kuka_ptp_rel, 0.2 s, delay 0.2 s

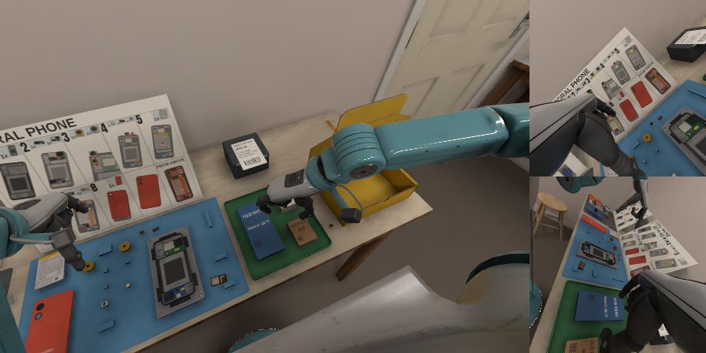R joints 75 68 -94 136 57 -47 20, 344 -170 130, -2 -3 -100, 56 83 -4, 40, tips 15 9 115, 15 85 117, 6 44 75. L joints 22 13 -10 136 9 -113 18, 426 212 187, 0 0 -100, -100 0 0, 72, tips 15 12 123, 15 -105 124, 6 -43 76. Torso joints 340. Base. Head -23 52. Camera 127 -29 587, 57 -24 -78, -39 -92 0

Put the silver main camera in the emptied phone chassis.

R: GRIP(40.1)
L: PTP_REL {A1 -0.73, A2 -0.11, A3 -0.71, A4 -1.90, A5 -0.63, A6 2.66, A7 -0.09}
L: GRIP(51.0)
L: SET_thumb({thumb_x 0.1, thumb_y -7.2, thumb_z -0.5})
L: SET_index({index_x 0.0, index_y 7.4, index_z -5.9})
